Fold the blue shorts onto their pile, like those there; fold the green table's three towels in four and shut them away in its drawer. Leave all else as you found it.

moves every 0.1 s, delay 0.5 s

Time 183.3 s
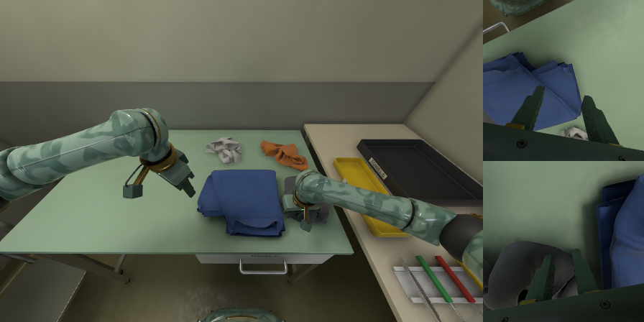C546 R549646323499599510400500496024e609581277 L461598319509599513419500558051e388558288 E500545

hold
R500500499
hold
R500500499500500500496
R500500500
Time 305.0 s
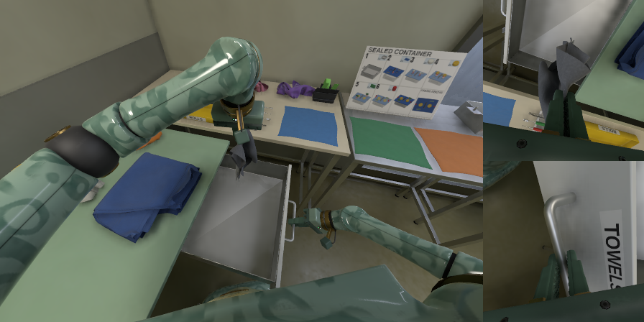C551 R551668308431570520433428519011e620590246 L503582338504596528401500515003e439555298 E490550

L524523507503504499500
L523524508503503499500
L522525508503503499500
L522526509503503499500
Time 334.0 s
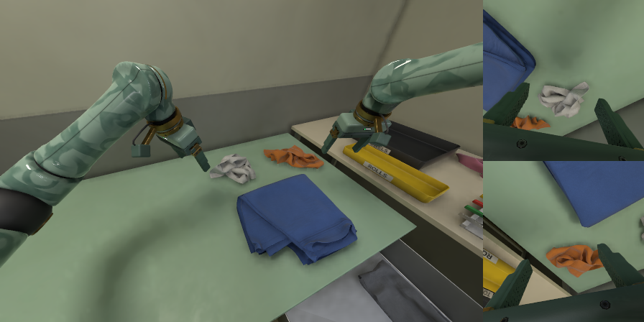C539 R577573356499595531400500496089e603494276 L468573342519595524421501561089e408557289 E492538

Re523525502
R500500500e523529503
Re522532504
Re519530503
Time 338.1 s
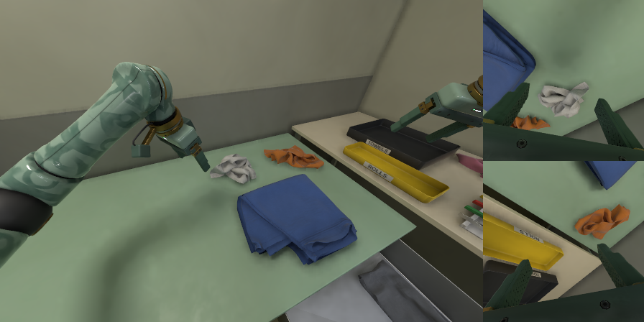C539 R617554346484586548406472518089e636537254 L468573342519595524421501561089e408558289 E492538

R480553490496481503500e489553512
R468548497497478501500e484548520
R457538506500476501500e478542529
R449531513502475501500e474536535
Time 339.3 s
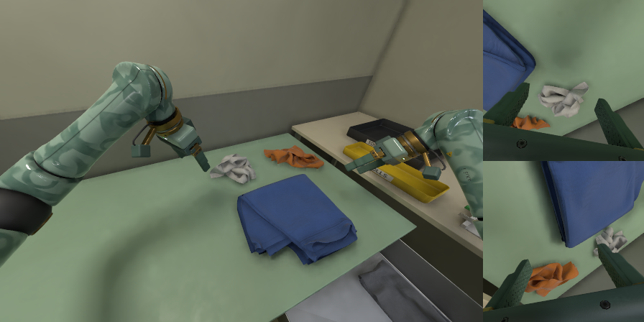C539 R584588351442578521423455454089e616580276 L468573342519595524421500561089e408557289 E492538

R451488517510484490500e466483527
R456486514510486490500e469483522
R462485511509488491500e473483518
R470487508508490492500e478485514
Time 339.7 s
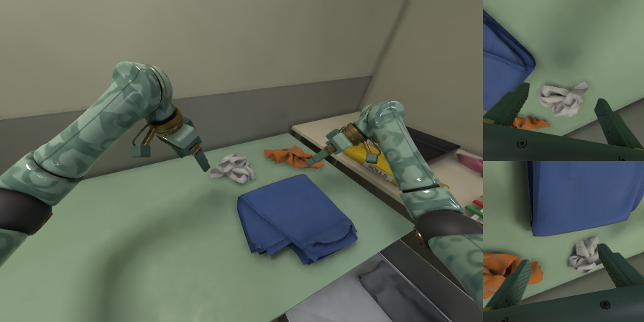C539 R561589363444581514436468430089e603580290 L468573342519595524421500561089e408557289 E492538

R477489506506492493500e482487510
R482490504505493495500e485489507
R488493502504496497500e490493505
R494496501502498498500e495497502
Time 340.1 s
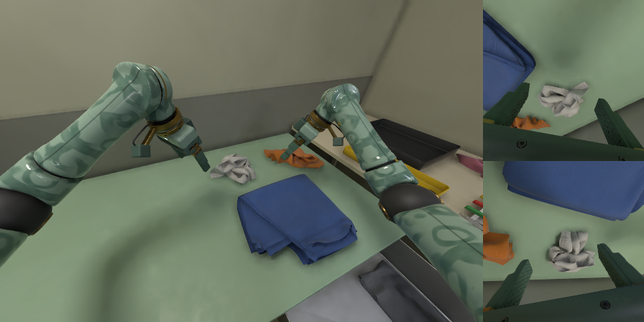C539 R540584371453587513451487414089e588572302 L468573342519595524421500561089e408557289 E492538

hold
hold
hold
hold
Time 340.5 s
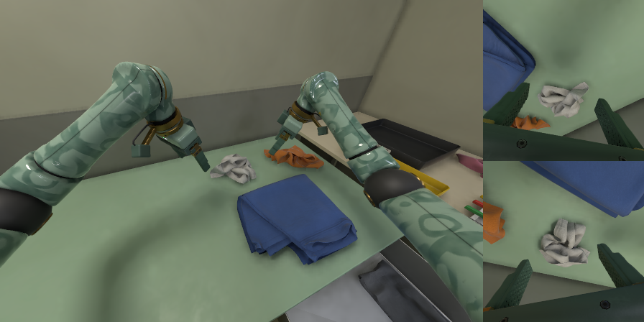C539 R530580374460590516462499408089e579566308 L468573342519595524421500561089e408557289 E492538

hold
R498504501500500500496 L501508509501501499496
R497509502 L502517519503503498500
R496513503 L503522523503504497496
R497512503 L503521523504504497500
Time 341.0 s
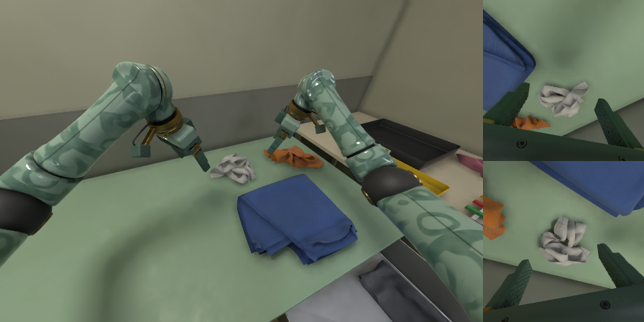C539 R530579374461591516462500407089e578565308 L468573342519595524421501561089e408557289 E492538

R497512502 L503520523504503497496
R496511502 L503520523504503497500
R496512503501500500496 L503521524504503497496
R496512503 L503521524504504497500
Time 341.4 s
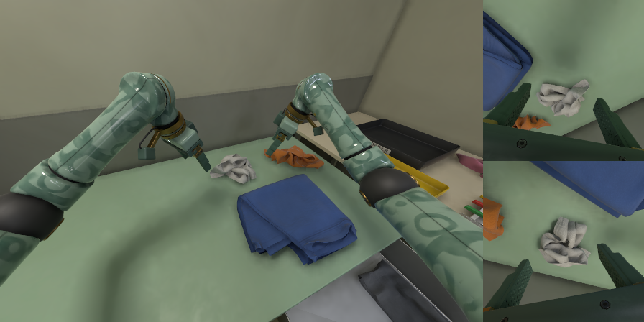C539 R529582374461591516462500407089e577566308 L469578347522594526422501563081e411561289 E492538

R497512502500500500496 L503520523504504497496
R497511502 L503520523504503497500
R496511502500500500496 L503521523504503497496
R496512503 L503521524505503497500
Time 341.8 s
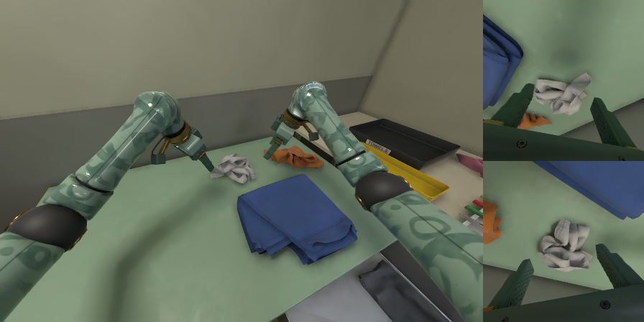C539 R527588376461591516462500407081e575569307 L470588358528591529426501567073e418571289 E492538

R496512502500500500496 L503520524505503497496
R497511502 L502520524504503497500
R497511502501500500496 L503520524504503497496
R496510503 L503518522504503497500
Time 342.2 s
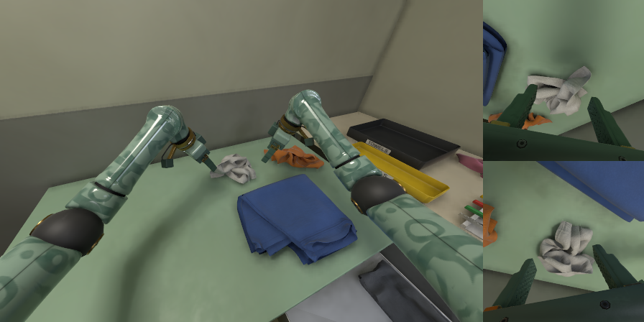C539 R526593377461591516462500407073e573571307 L471597368533589531430501571065e424574289 E492538

R498507501500500500496 L501511514503502498496
R499502500
R500499499500500500496 L500499500501500500496
hold
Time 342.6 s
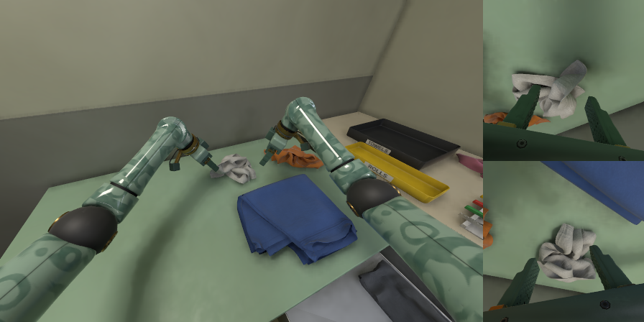C539 R524598378461591516462500407065e572573307 L473605377538586534433501574057e428574291 E492538

R500499499500500500496 L500499500500500500496
L500499500
R500499499500500500496 L500499499500500500496
hold
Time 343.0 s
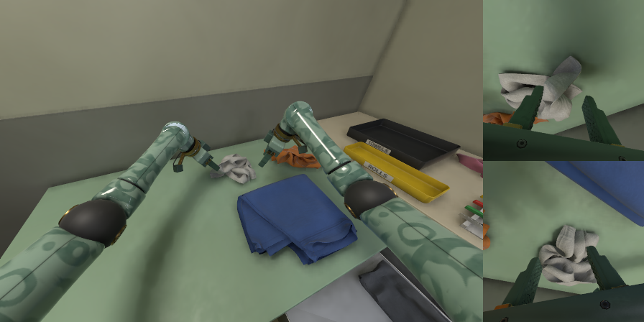C539 R523601379461591516462500407057e571574307 L473609382541584535435500576049e433571292 E492538

R500500500500500500495 L500499499500499500500
L500499499500493500500
L498499497499486500500
L498499496499483500500
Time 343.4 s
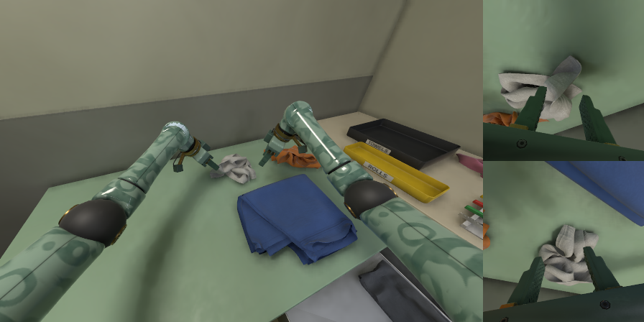C539 R523601379461591516462500407049e570574307 L473609382541584535435500576041e433571292 E492538

L498500496498482501497
L498500497498481501500
R501499499 L498501498498481500500
L498501498498481500500
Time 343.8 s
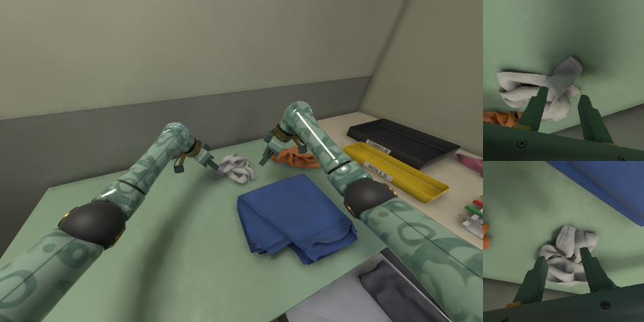C539 R523601379461591516462500407044e570574307 L473609381539584538430500571041e432572292 E492538

L499500498498481501500
L500500498498481501500
L499501498498481501500
L499502499498481501500
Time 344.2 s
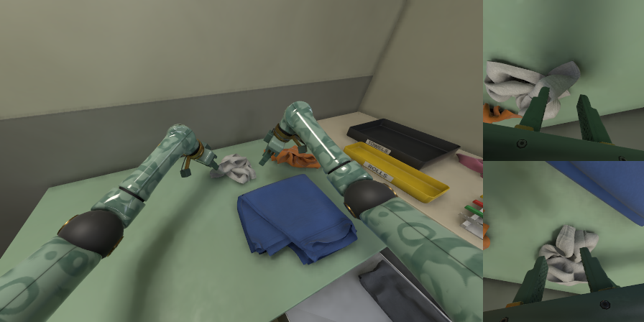C539 R523601379461591516462500407044e570574307 L472610380525586545411502546038e431577290 E492538

L499501499499481501500
L500501499499481501500
L500502499498481501500
L500502500498481501500
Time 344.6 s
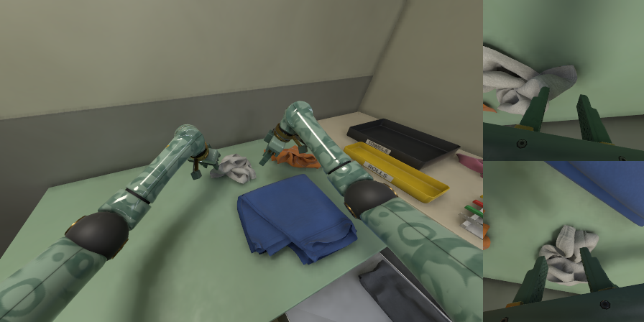C539 R524601379461591516462500407044e571574307 L471610380513587547403502523038e433577290 E492538

L500503500498482500500
L500506501499487500500
L500511503
L499516505
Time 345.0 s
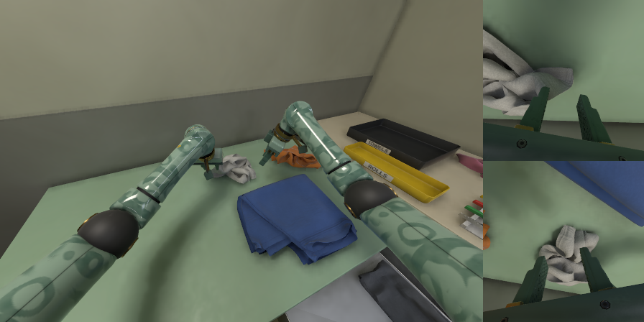C539 R524601379461591516462500407044e571574307 L471611379497589546400501492038e440576291 E492538

L500517505
L500515503
L500512501
L500509500
